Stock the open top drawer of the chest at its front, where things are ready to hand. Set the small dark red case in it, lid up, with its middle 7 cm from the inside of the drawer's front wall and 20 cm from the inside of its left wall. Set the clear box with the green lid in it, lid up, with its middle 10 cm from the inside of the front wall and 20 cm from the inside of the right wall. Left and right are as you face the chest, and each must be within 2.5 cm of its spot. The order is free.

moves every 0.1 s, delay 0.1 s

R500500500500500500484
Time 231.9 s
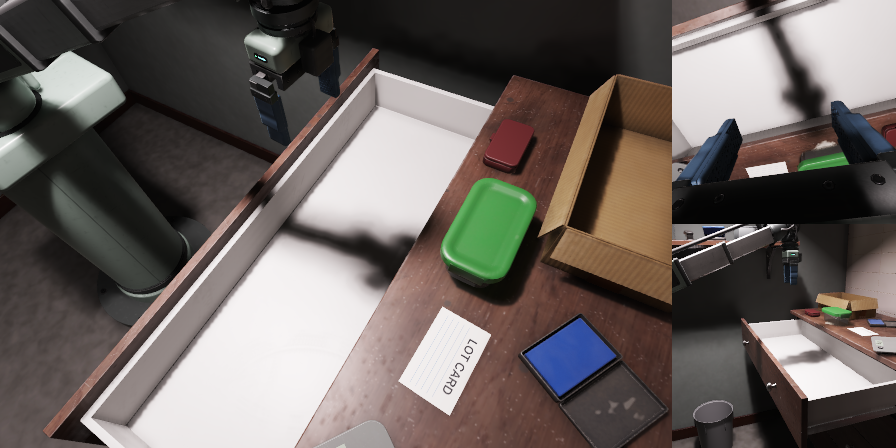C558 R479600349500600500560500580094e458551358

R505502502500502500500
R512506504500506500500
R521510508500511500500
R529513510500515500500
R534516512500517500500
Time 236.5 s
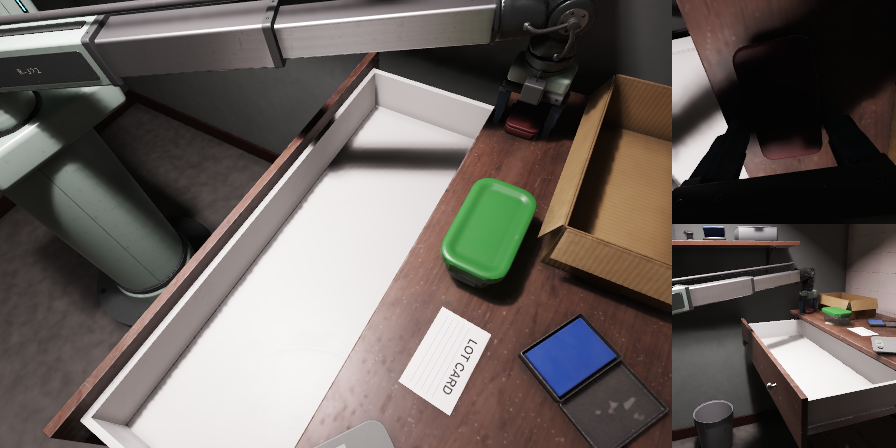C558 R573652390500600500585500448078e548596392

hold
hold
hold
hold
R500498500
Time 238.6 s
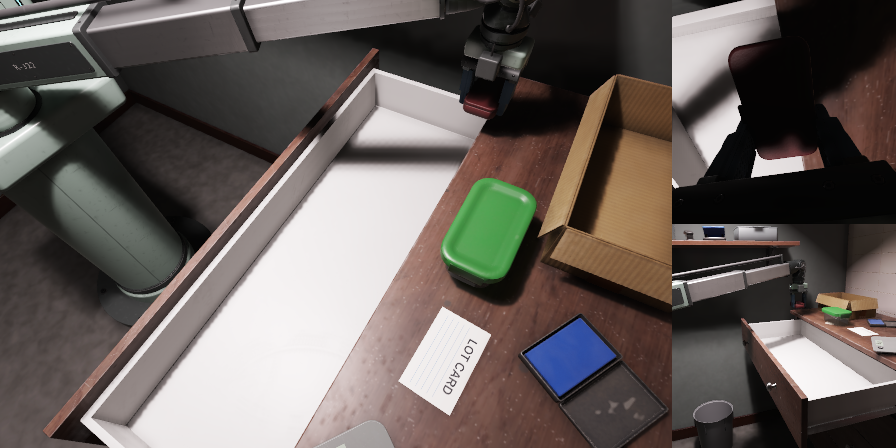C558 R550641392500600500585500448059e526586395

R448507494
R449513497
R451521500
R454528503
R458533505
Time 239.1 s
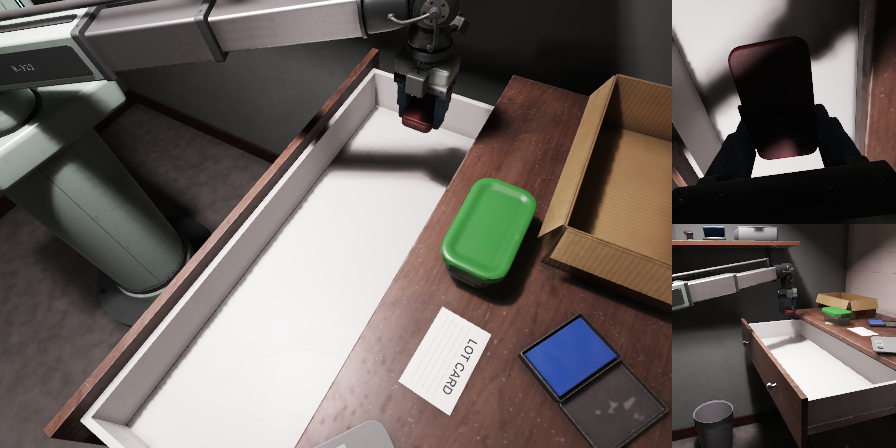C558 R523646391500600500585500448059e498592394

R462535507
R464539509
R465539509
R467540509
R470539508
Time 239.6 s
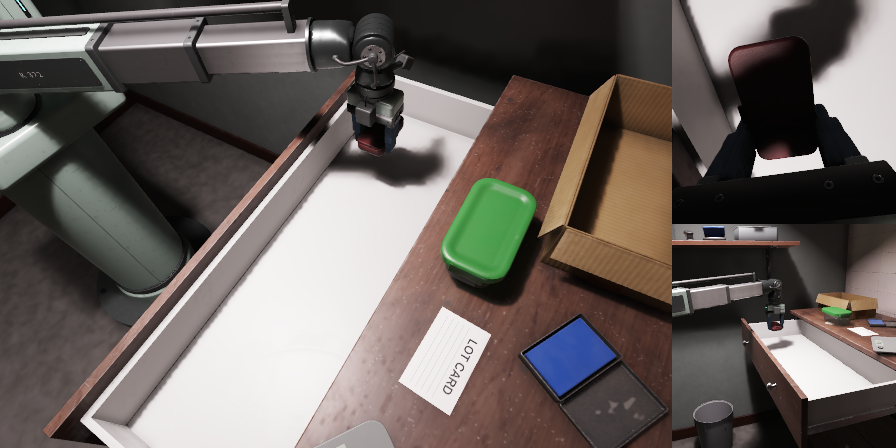C558 R500668396500600500585500448059e474613400

R479539506
R487538503
R495531501
R499523500
R500517500
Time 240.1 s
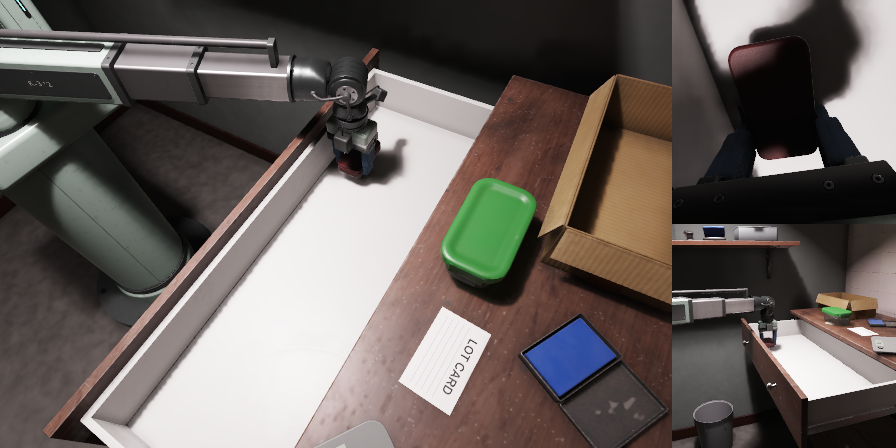C558 R492687399500600500585500448059e468629401

R500513500500501500514
R500508500
hold
hold
hold
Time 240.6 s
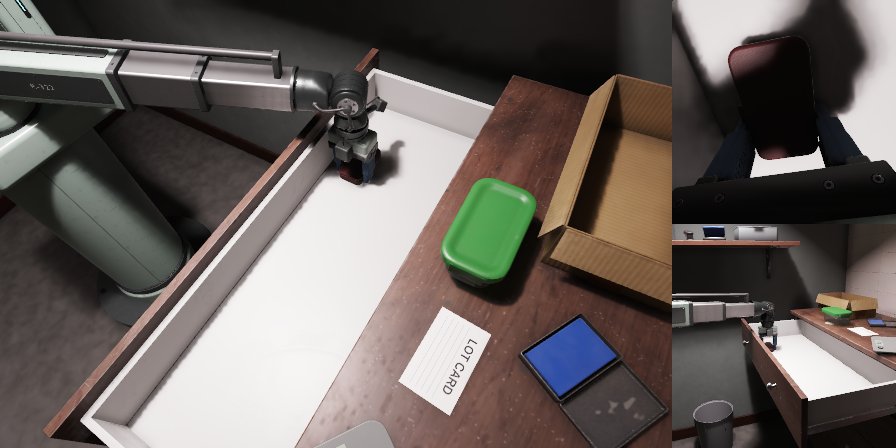C558 R492692399500600500585500447065e468632401

hold
hold
hold
R500488500
R500475499
R500463496501500499500
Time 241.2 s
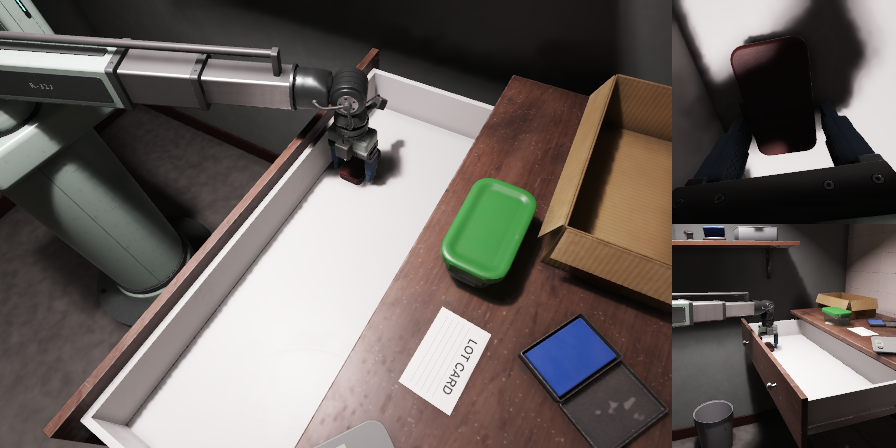C558 R492687398500600500585500447073e468628401

R501455492503500498500
R502455484506499497500
R503457474508499496500
R504463466509500495500
R506467462509500495500
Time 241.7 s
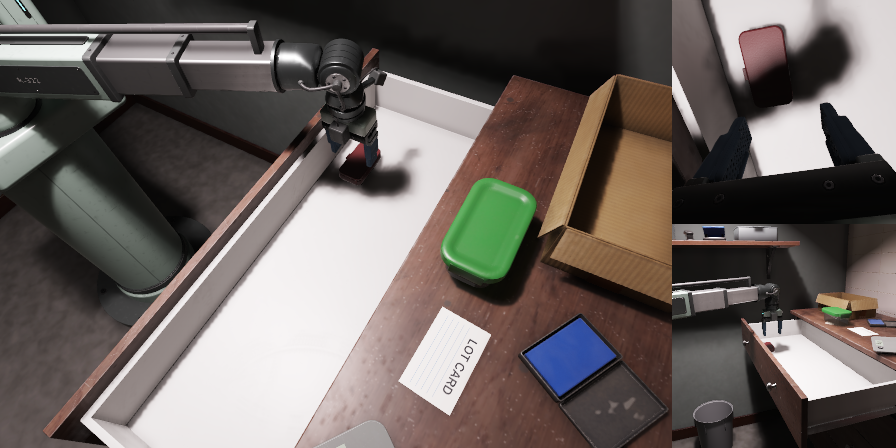C558 R493666390505599509585500448073e466611391

R508472457509499495500
R509476456509499495521
R509478455509499495500
R509478454509498495500
R509479454509498495500
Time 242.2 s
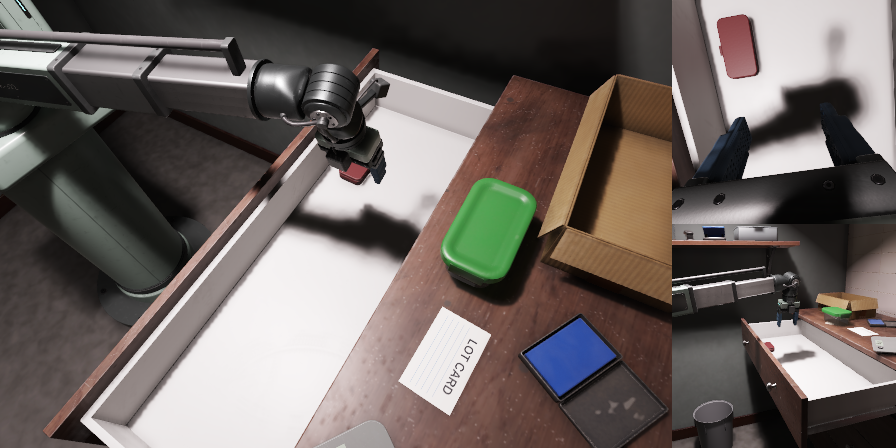C558 R497651365516595527586500449073e464599358

R510478453510499495500
R509479456509499495500
R509478454509499495500
R509478454509498495500
R510479454509498495500
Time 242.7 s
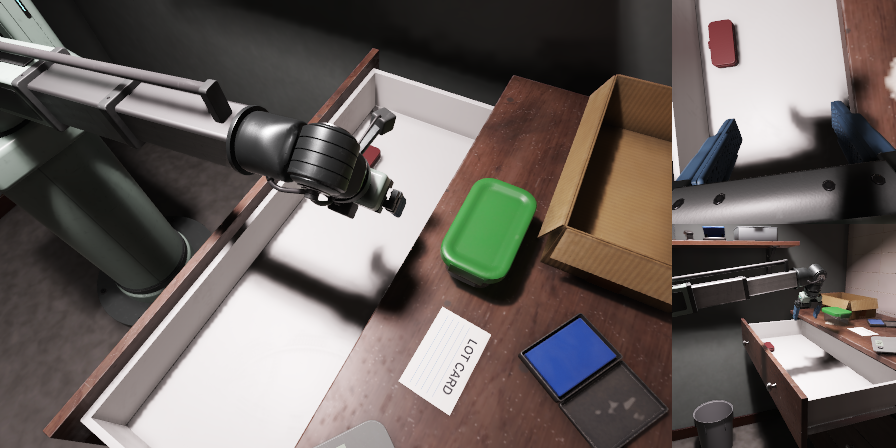C558 R501639339524587544588500452094e465592326

R510480455509499496500
R512480454510499496500
R516484458509499496500
R520488458508499496500
R526493461508499496500
